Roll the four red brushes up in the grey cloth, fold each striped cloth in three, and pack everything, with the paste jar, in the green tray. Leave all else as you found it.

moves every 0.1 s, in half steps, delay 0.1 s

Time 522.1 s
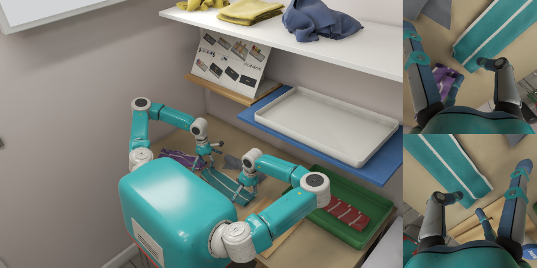C536 R529766513489599512575516436036t500475623i590500614m500525623r404500608e579704451 L487766559510599491564487424037t500525623i596500609m500475623r403500608e414698586

R501480501496468493500 L506484500507534504500
R503488503497468494500 L506492500504534501500
R501496504499468496500 L506498500501534501500
R500500506499468499500 L504500501501534501500
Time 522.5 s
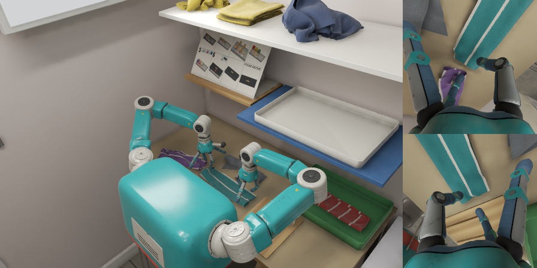C536 R530763514492599508589510456036t500475623i590500614m500525623r404500608e578703453 L488763560505600493543492410037t500525623i596500609m500475623r403500608e417698586

R501502504499468499500 L504500501501534501500
R501502504499468499500 L504502501500534500500
R501500504499466499500 L504502501500534500500
R501500504499466499500 L504502501501534501500e511498500
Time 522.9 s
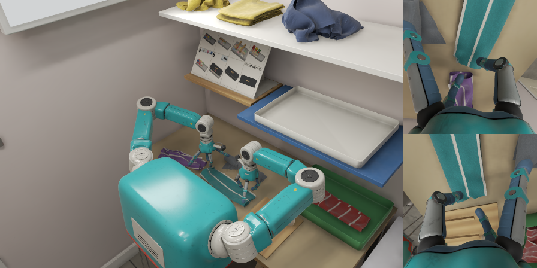C536 R530764515492600504598509480036t500475623i590500614m500525623r404500608e577704455 L489764560502600493518492402037t500525623i596500609m500475623r403500608e419700587

R501502504500468500500 L506500500501534501500
R500502503500468500500 L506500500501534501500
R501500504500468497500 L506502503501534501500
R501500504500468497500 L506500503500534500500
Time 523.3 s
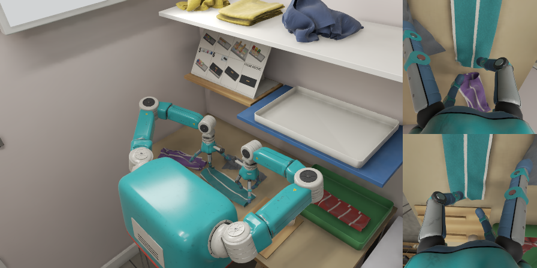C536 R531765516492600502600508505036t500475623i590500614m500525623r404500608e576706456 L490765561499600493492493401037t500525623i596500609m500475623r403500608e422700587

R501500504499466499500 L504500501500534500500
R501500504499466499500 L503500500501534501500
R501502504500468500500 L504502501501534501500
R501502504500468500500 L506502500500534500500
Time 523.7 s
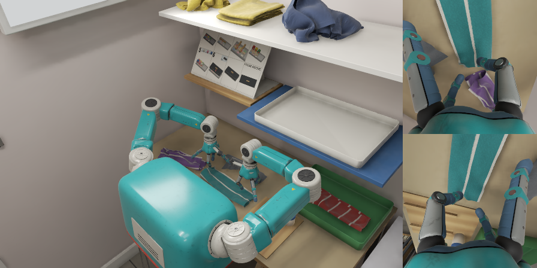C536 R531765517493600499595507530036t500475623i590500614m500525623r404500608e575707458 L492766561497600494466494406037t500525623i596500609m500475623r403500608e425701587

R501500504499468499500 L506500500500532500500
R500500503499470499500 L504500501501530501500
R500500503500474497500e496496504 L503500500501526501500
R501500501501482499500 L503498500500520500500
